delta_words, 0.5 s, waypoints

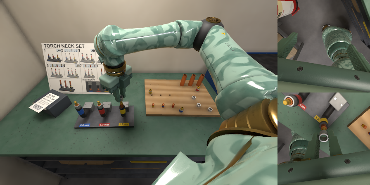R -74 328 316, 1 100 0, 58 0 82, 20. L -409 215 -46, 0 100 0, 77 0 64, 110. Base. Head -40 44. Camera 514, 0 69 72, 100 0 0

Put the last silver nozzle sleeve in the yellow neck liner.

R down 13 close 20 L right 0 B500500500
